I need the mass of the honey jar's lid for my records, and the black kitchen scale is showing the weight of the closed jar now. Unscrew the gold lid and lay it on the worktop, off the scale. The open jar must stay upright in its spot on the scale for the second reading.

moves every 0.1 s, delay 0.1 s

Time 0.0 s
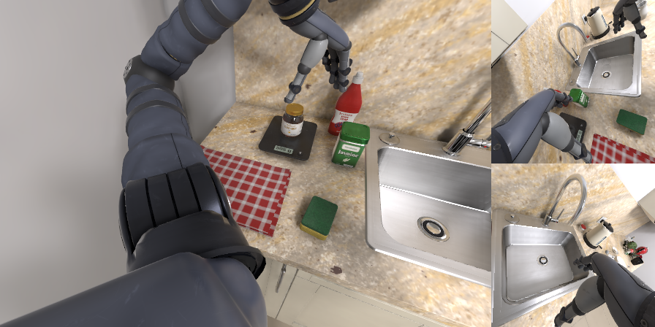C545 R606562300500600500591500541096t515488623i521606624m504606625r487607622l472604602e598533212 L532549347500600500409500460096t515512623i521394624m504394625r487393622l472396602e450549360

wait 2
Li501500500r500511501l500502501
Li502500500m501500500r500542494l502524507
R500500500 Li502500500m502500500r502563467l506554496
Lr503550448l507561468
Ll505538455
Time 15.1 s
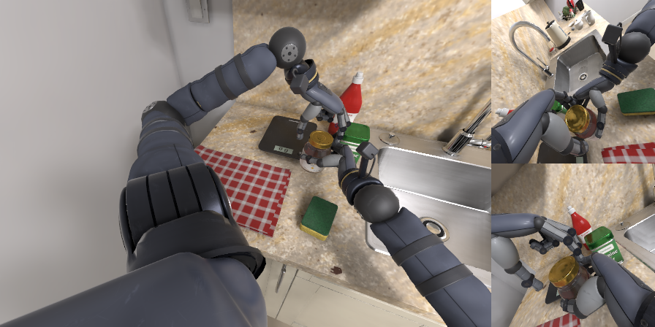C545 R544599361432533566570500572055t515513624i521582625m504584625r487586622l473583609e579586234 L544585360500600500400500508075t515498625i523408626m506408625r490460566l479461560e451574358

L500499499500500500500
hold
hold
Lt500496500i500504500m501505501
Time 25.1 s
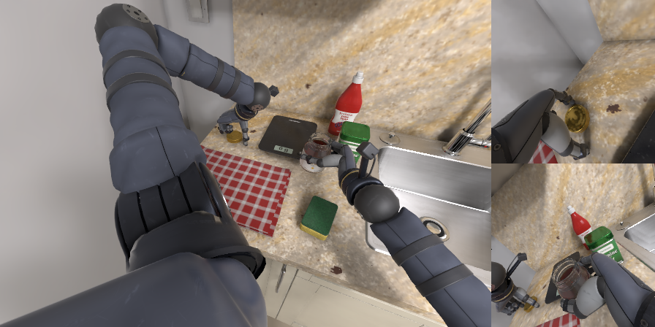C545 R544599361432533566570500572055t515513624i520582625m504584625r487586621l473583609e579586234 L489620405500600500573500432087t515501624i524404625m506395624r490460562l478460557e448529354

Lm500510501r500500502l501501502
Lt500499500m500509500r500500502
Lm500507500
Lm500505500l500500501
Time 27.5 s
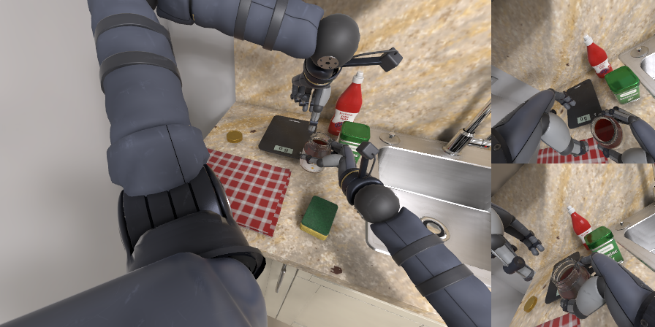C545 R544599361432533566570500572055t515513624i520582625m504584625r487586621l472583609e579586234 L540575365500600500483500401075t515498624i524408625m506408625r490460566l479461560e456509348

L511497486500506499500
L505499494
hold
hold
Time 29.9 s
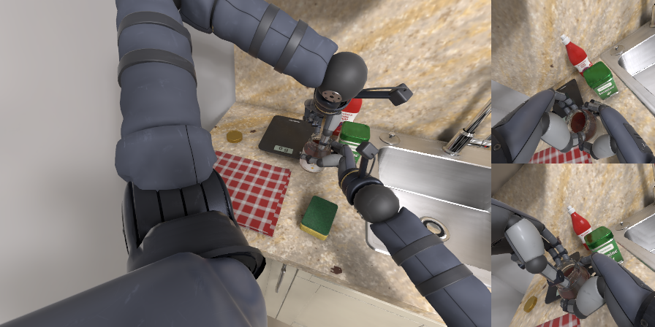C545 R544599361433533566570500572055t515513624i520582625m504584625r486586621l472583609e579586234 L546586359500600500476500403044t516482624i525423625m505423625r490460561l479460555e465509350

Lr500499497l500499498
Rt501540489i500477496m501486498r501493499l501497500
Rt500514499i500492500m500495500r500498500l500499500
Rt500499500i500501500m500501500r500501500l500501500 Lm501528489r499499499l500499498
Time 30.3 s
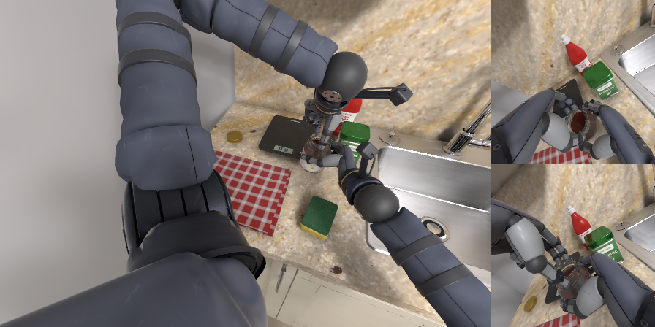C545 R544599361432533566570500572056t515513624i520582625m504584625r486586621l472583609e579586234 L546586359500600500476500403044t516482624i524423625m505423625r491459558l479459553e465509350

Rt500498500i500502500m500502500r500502500l500502500
Rt500498500i500503500m500503500r500503500l500503500
Rt501497500i500504500m500504500r500504500 L500499500500501500500t505448476i496529492r500499499
Rt501488500i500511500m500511500r500511500l500507499
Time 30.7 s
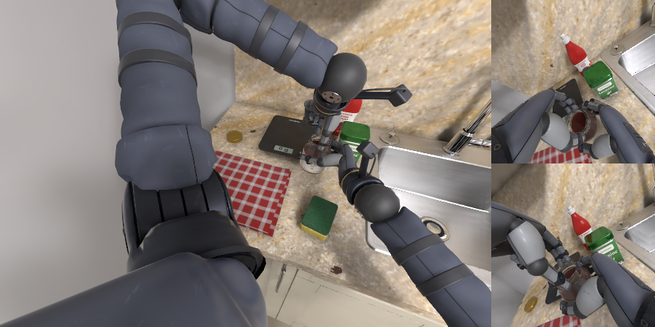C545 R544599361432533566570500572062t515509624i520585625m503587625r486589621l472586609e579586234 L546587359500600499476500403044t515483625i525424625m508423625r490459557l478458551e465509350

Rt500484500i500513500m500515500r501515500l500512496 L500497499
Rt500488500i501510500m501510500r501510500l501509497
Rt500495500i501504500m501502500r501502500l500506497
Rr500497500 L500497500
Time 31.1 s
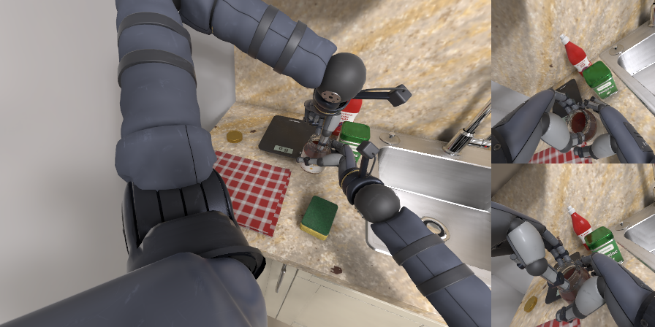C545 R544599361432533566570500572090t515495624i520599625m504601626r487603622l472595607e580586234 L546587359500600499475499403044t514482625i526424625m508423625r490458556l478458551e465510350

Rr500497500 L496498504t508448476r500499499
L491498508
L484498514
L480498520e474512499
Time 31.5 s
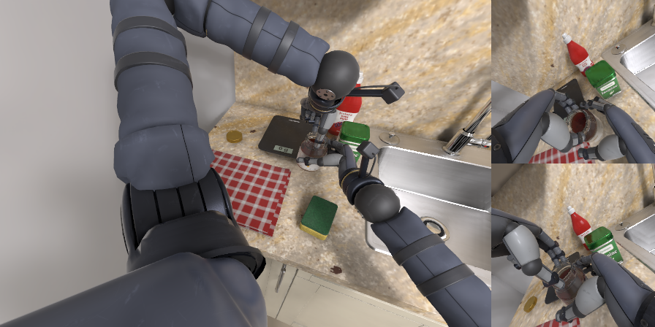C545 R544599361432533566570500572090t515494624i521599626m504599626r487600622l473597606e579586234 L543587362500600499475499403044t515483625i526424626m508423625r490457556l478458551e462511351

Rt500501500 L480499524e475511498
L484499527e480511498
L493501532501499500500
L501502538
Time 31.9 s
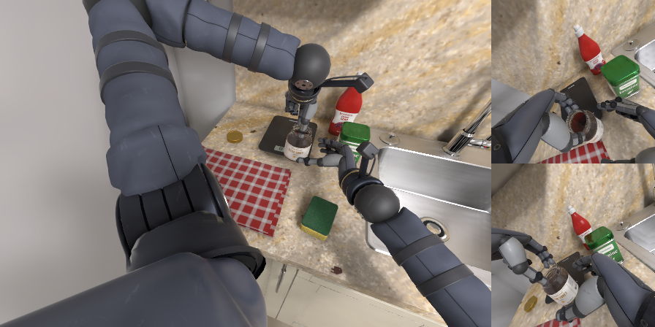C545 R544599361432533566570500572090t515495624i521599626m504599626r487600622l473597606e580586234 L536587371501600499475499403044t516483625i526424626m508423625r490457556l478458551e451517351

L506502540500499501500
L507501542500498500500
L506500542
L504499541501499500500t508448475i495529491m497528489
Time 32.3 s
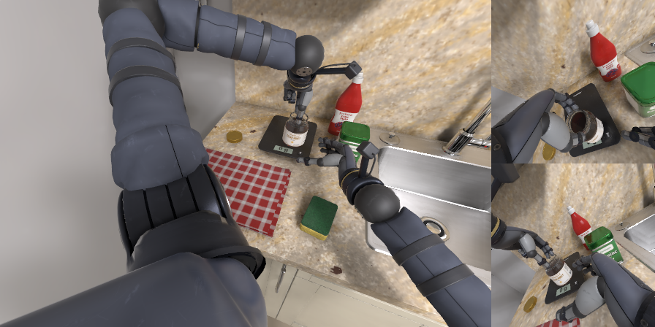C545 R544599361433533566570500571089t515495624i521599626m504599626r487600622l473597606e579586234 L538589392500600499478499403044t516483625i526424626m508423625r490457556l478458551e453522354

L504499538501499500500
L503500533501499500500
L502504521
L501508510
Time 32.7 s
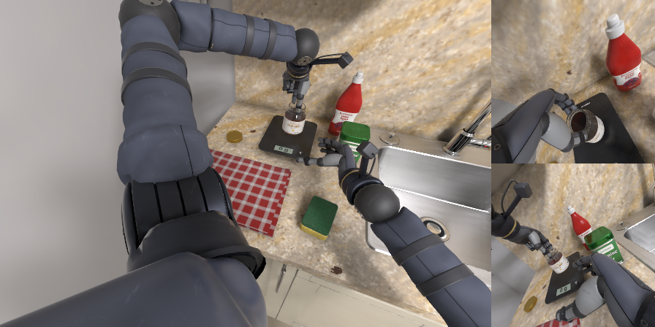C545 R544599361433533566570500572089t515495624i521599626m504599626r487600622l473597606e579586234 L539590408500600499479499402044t521482625i523423625m504425625r490457556l478458551e458525357

L500508503t501448476m501525490e504500501
L500506499
L500503498
L500502498t499448476
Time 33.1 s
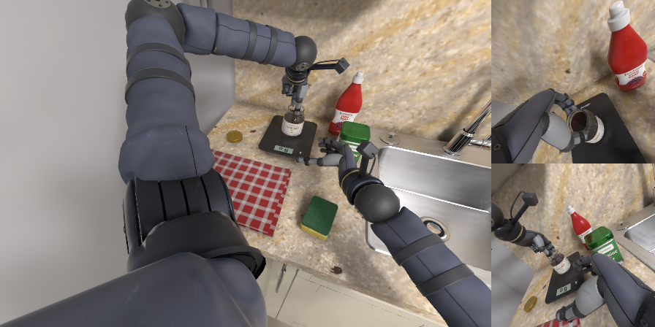C545 R544599361432533566570500572089t515495624i521599626m504599626r487600622l473597606e580586234 L540594409500600499479499402044t521483625i523423625m505425625r490457556l478458551e460525357

L500502499
R500500500
hold
hold
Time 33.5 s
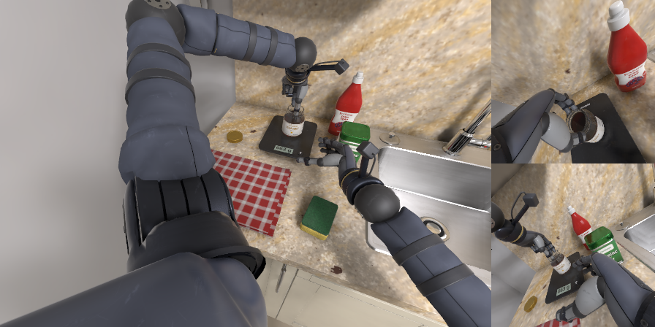C545 R544599361433533566570500572089t515495624i521599626m504599626r487600622l473597606e580586234 L540594410500600500479500402044t517482625i523423625m505424625r490457556l478458551e461526358

Lt501459486i498522495m500521493
Lt500485497i499508499m500508498
Lt500501500i500499500m500499500
L500501499t500502500i500498500m500498500
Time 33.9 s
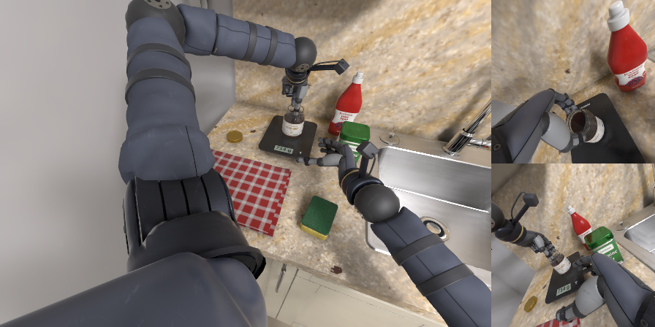C545 R544599361432533566570500572089t515495624i521599626m504599626r487600622l473597606e580586235 L540594410500600500479500402046t517484625i523423626m505423626r490457556l478458551e460526358

Lt501503500i500497500m500497500
Lt501503500i500497500m500497500
Lt499511500i500489500m501489500r500502504l500501504
Lt498514499i500484499m501483499r500501503l500501503
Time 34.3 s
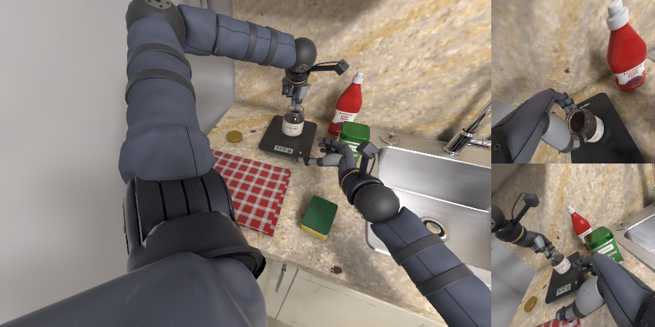C545 R544599361432533566570500572089t515495624i521599626m504599626r487600622l473597606e579586234 L540595409500600500479500402052t517486625i523419626m505419626r490457556l478458551e460526358

Lt498510500i500489500m501489500r500502507l501502505
Li500498500m501498500r500501504l500500503
R501499499 L500498500l500500503
R503497496 L500493500t500499500r500500502l500500503
